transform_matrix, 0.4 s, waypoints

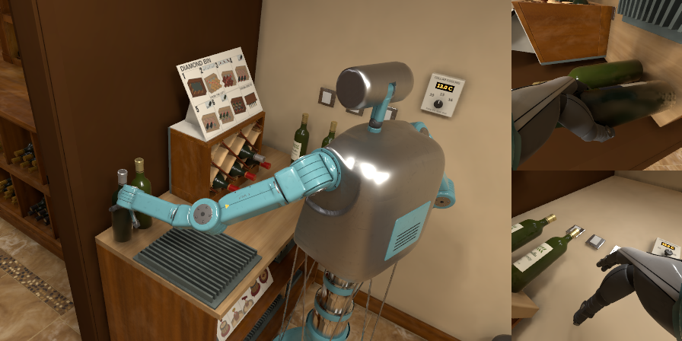R 309 -460 121, 69 -63 -35, 30 -20 93, 96, tips 15 -11 123, 21 105 125, 4 105 125. L 607 563 174, 66 39 -64, -50 87 1, 59, tips 17 -10 124, 22 -87 125, 4 -81 125. Base. Camera -537 944 1053, 64 -56 -52, -61 -78 10
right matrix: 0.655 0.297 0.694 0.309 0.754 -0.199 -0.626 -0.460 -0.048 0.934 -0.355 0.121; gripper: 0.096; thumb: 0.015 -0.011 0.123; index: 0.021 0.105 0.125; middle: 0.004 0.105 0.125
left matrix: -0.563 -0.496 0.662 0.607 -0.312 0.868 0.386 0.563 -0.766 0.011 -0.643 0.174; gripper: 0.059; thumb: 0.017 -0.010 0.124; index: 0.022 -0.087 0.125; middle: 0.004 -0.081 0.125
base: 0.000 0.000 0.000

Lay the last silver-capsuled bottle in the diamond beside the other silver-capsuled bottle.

right matrix: 0.655 0.296 0.695 0.308 0.754 -0.200 -0.626 -0.461 -0.046 0.934 -0.355 0.121; thumb: 0.015 -0.011 0.124; middle: 0.004 0.106 0.125
left matrix: -0.611 -0.428 0.666 0.594 -0.142 0.887 0.439 0.546 -0.779 0.174 -0.602 0.233; gripper: 0.044; thumb: 0.018 -0.053 0.113; index: 0.021 -0.057 0.121; middle: 0.005 -0.064 0.121
